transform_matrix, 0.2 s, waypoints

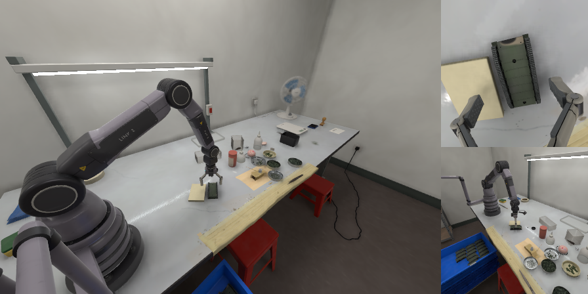R 446 -51 50, 0 0 -100, 70 -71 0, 82. Camera 49 -442 591, 66 55 -51, 64 -77 0
matrix: 0.712 0.702 -0.004 0.446 0.702 -0.712 0.001 -0.051 -0.002 -0.004 -1.000 0.050; gripper: 0.082

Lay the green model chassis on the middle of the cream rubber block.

matrix: 0.718 0.696 -0.004 0.448 0.696 -0.718 0.001 -0.055 -0.002 -0.003 -1.000 0.040; gripper: 0.068
